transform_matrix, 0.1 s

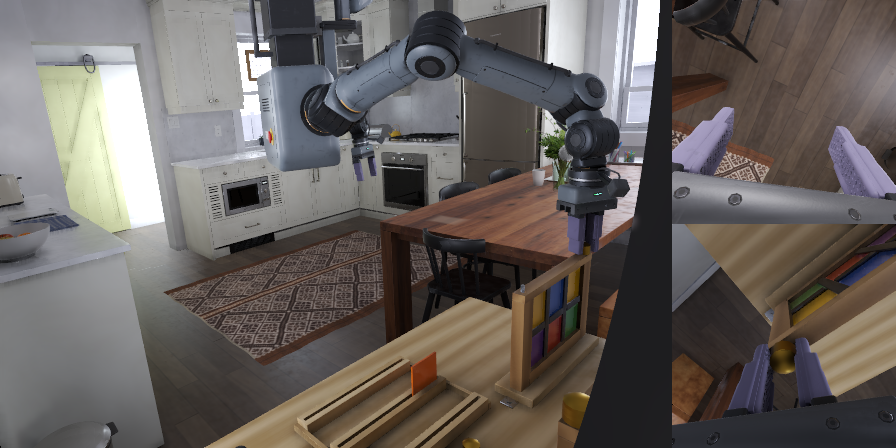R 404 -666 212, 0 0 -100, -100 5 0, 25. L 347 388 219, 10 -9 -99, -79 -61 -2, 94. Base. Camera -281 -1336 520, 26 93 -26, 95 -29 -8
right matrix: -0.049 -0.999 0.001 0.404 -0.999 0.049 0.002 -0.666 -0.002 -0.001 -1.000 0.212; gripper: 0.025
left matrix: 0.605 -0.790 0.098 0.347 -0.785 -0.613 -0.094 0.388 0.134 -0.020 -0.991 0.219; gripper: 0.094
base: 0.000 0.000 0.000

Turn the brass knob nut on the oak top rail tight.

right matrix: -0.490 -0.872 0.002 0.404 -0.872 0.490 0.001 -0.666 -0.002 -0.001 -1.000 0.212; gripper: 0.012
